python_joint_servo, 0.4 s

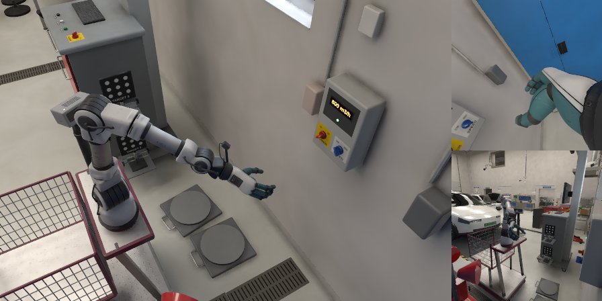R joints 78 1 36 116 -16 -3 92, 753 -487 1234, 89 0 -45, -4 -100 -9, 62, tips 15 8 124, 21 86 126, 4 85 125, -12 86 122. Camera 233 -1128 2196, 34 62 -71, 87 -49 0
arm.servo_j([1.359, 0.024, 0.624, 2.027, -0.278, -0.051, 1.605])
arm.gripper.move(0.062)
arm.move_thumb(0.015, 0.008, 0.124)
arm.move_index(0.021, 0.086, 0.126)
arm.move_middle(0.004, 0.085, 0.125)
arm.move_ring(-0.012, 0.086, 0.122)

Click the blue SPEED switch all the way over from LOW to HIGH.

arm.servo_j([1.287, 0.213, 0.660, 2.000, -0.146, -0.353, 1.285])
arm.gripper.move(0.055)
arm.move_thumb(0.015, 0.015, 0.124)
arm.move_index(0.021, 0.082, 0.126)
arm.move_middle(0.004, 0.083, 0.125)
arm.move_ring(-0.012, 0.084, 0.122)
